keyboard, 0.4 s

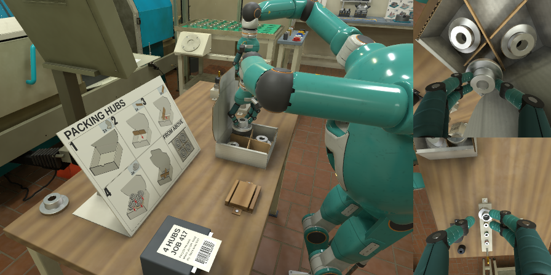R 168 361 1114, -1 100 0, -92 -1 40, 25, tips 0 -21 146, 12 20 147, -12 20 147. L 139 470 897, -2 97 22, -91 8 -41, 35, tips 0 29 145, 12 -23 146, -12 -23 146. Base. Camera 1422, 0 52 85, 100 -1 0

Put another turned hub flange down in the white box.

L> d1 f16 x15
